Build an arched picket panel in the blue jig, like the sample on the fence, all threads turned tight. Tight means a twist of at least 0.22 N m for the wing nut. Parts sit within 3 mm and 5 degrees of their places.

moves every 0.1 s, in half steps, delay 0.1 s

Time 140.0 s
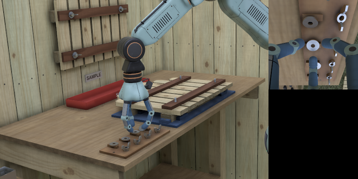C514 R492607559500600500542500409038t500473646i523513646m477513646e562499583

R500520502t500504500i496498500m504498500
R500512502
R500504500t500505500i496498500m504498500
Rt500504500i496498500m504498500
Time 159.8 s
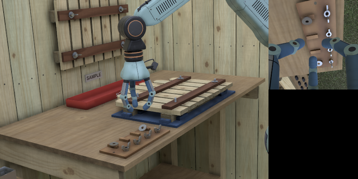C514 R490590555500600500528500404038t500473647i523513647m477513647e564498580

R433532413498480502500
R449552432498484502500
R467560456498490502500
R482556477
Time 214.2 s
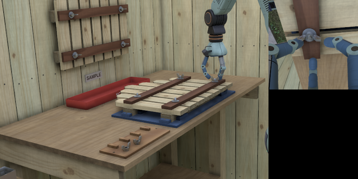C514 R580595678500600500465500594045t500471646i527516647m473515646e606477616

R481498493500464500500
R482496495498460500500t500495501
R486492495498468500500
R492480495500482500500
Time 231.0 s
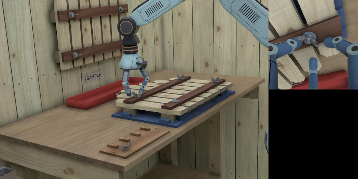C514 R490594630500600500400500508046t500468647i526515646m473516647e567497611

R508500503500574500500t500499500
R508500501500574500500
R508500497500570500500
R506500496500564500500t500499500
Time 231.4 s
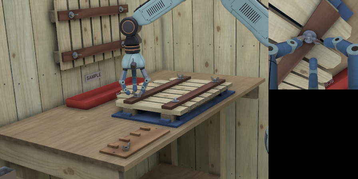C514 R493594633500600500419500559046t500469646i526515646m473516647e569496612

R504500494500556500500
R502500494500548500500
R497500492500534502500
R493498490500518502500t500498501
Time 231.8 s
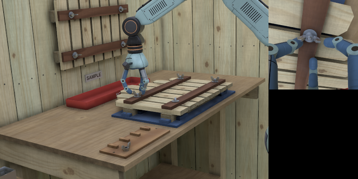C514 R495594633501600500447500585045t500470646i526515646m473516647e570495612

R489498491500512500500
R489500493500512500500
R489500493500512502500t500496501
R489500491500512502500
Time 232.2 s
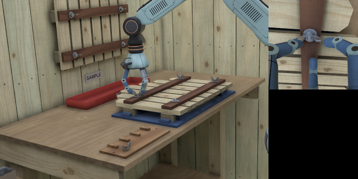C514 R496594633501600500454501589045t500470646i526515646m473516647e570495612

hold
Rt500496501
Rt500495501
hold
R487500491500500502500
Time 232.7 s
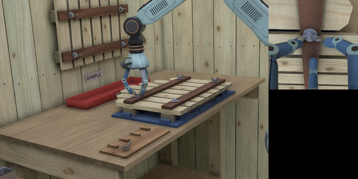C514 R496594633501600500456501590045t500470646i526515646m473516647e570495612

R483498491500482502500
R481498491500462502500t500495501
R481496491500458502500t500495501
R485490491500466500500
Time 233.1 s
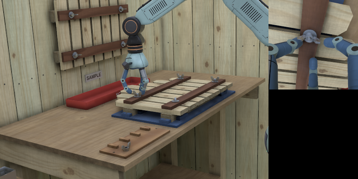C514 R494594633500600500436500577046t500468647i526515646m473516647e569495612

R491480493500482500500
R495468490500492500500t500504500i497498500m504497500
R494464468500484500500t500506500
R492470442498466500500t500506499i497498500m504497500
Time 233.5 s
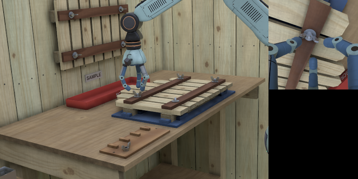C514 R493588629500600500427500568041t500470647i525514646m476514647e570494610

R492482416498448500500t500506499i497498500m504498500
R490494394500434500500t500502500i499499501m501500500
R489500380500426500500t500504499i496498499m504498498
R489500376498424500500t500502500i498499500m501499500
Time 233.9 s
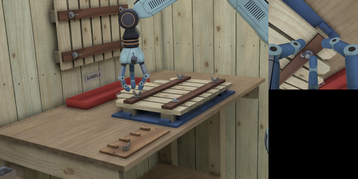C514 R491586608500600501404500528034t500475647i522513647m479512646e571492602

R489500376498422500500t500503499i496498499m505497499
R489500378498422500500t500499501i501500501m499501501
R489500378498424500500t500503499i496497499m504498499
R491502380498426500500t500499501i501500501m498501501
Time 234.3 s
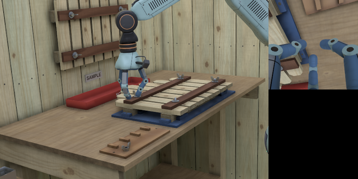C514 R489586581500600500405500469029t500477646i520511646m481511646e569493593

R491500378498424500500
R489500380498424500500
R489502380498424500500
R491508380500426500500
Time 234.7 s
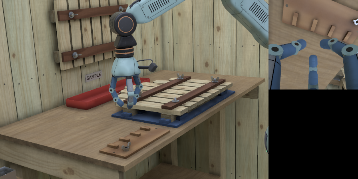C514 R487586554500600500438500421031t500476647i520511647m480511647e564497581

R490526386500430500500
R490544394498434500500
R494558418498448500500
R496564448498466500500
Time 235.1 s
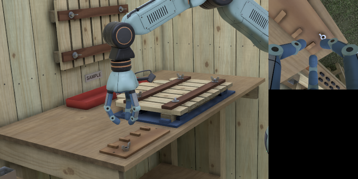C514 R485595531500600501482501402031t500476647i520511647m480512647e558507569

R498558474498482500500
R499544490498492502500
R500524498
R500508500500500500500
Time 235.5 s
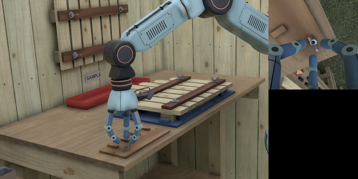C514 R485604527500600500491500400031t500476647i520511647m480512647e556511566

hold
hold
R500512502
R500524502
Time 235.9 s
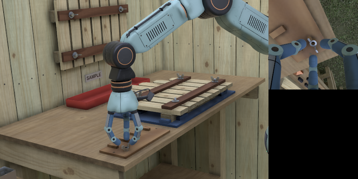C514 R485606528500600500491500400031t500476647i520511647m480512647e556512566

R500526500500498500500
R500522500t500506500i495497500m505498500
R500516500
Rt500506500i494497500m505497500
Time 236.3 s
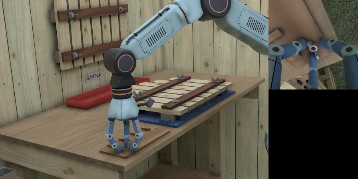C514 R485610528500600500492500400024t500481647i518510647m483510647e554514566

Rt500506500i494497500m505497500
Rt500506500i495497500m505497500
Rt500506500i494497500m505497500
R500504500t500501499i499500499m505497499
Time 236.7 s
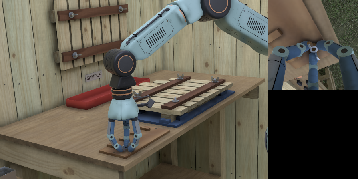C514 R485610528500600500492500400014t500486648i514508648m487507647e554514566

Rm506497499
Rm504498499
Rt500507498i492496497m505497498
Rt500511496i487493494m510495494
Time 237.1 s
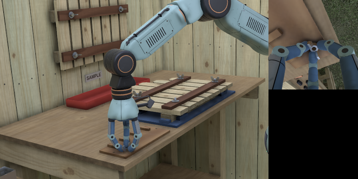C514 R485610528500600500492500400013t500486647i515508647m489506647e554514566

Rt500513495i483491492m514493492
R500500500t500511495m514493492
R500484500i485491492m513493492
R500460502
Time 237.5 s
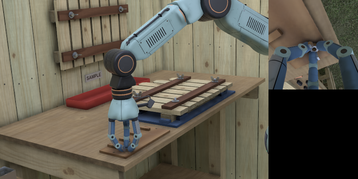C514 R485609528500600500492500400010t500488647i513508647m489506647e555513566

R507434512
R516420527
R532422556
R546432583
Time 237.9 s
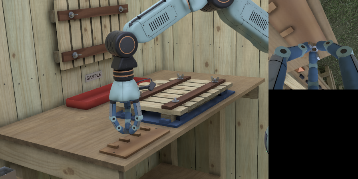C514 R489594534500600500492500400010t500488647i513508647m489506647e561502571

R558454600
R562478608
R564492612
R564498612
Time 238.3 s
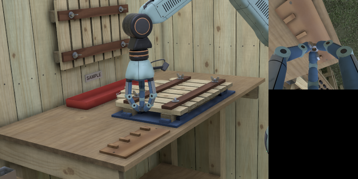C514 R502587557499600500492500400010t500488647i513508647m489506647e575488585

R565498614
R564498612i484492491m513494493
R564500612
R562500610
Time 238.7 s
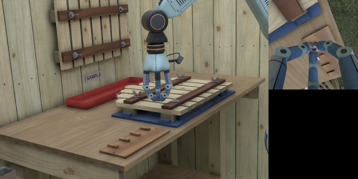C514 R516587582500600500492499400010t500488647i513508647m489506647e589480596

R555500598
R546504583
R532516558
R518526533
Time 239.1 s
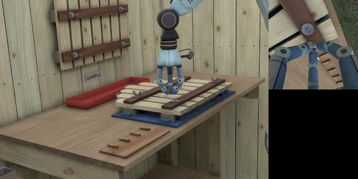C514 R526589600500600500492500400010t500488647i513508647m489506647e597477600

R507520514
hold
hold
hold
R502500502
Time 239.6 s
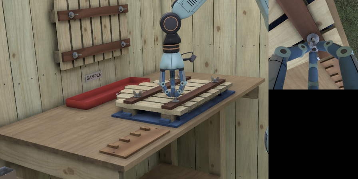C514 R527591602500600500492500400010t500488647i513508647m489506647e596477600

R506500504500500498500
R508500505m513495493
R506502506500500498500
R504504504
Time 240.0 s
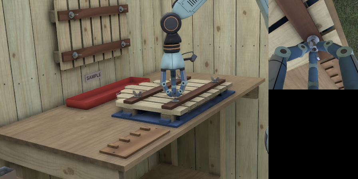C514 R529591603501600500492500400010t500488647i513508647m489506647e596477601

R500506502
R500506500
R502506500
R502504502500504500500
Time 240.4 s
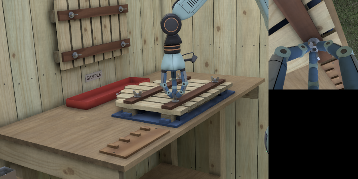C514 R529593603502600500492500400010t500488647i513508647m489506647e596477601

R500506502500512500500
R500506500500518500500
R500506500502526500500
R500506500502530500500
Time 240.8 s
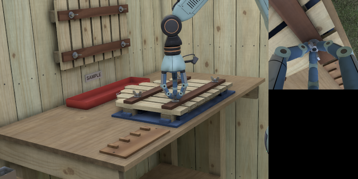C514 R529594603502600500481500402010t500488647i513508647m489506647e595477601

R500506500500526500500
R500504500500518500500
R500502500500508500500
hold
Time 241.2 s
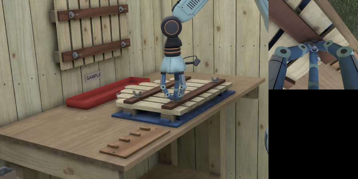C514 R529595603502600500465501406010t500488647i513508647m490507647e595477601

hold
Rt499507497i489494495m508496496
Rt500502499i497499499m502499499
Rt500498500i501501500m499501500
Rt500496500i503502500m497502500
Rt500493500i505503500m494503500
Rt500483500i513507499m486508500
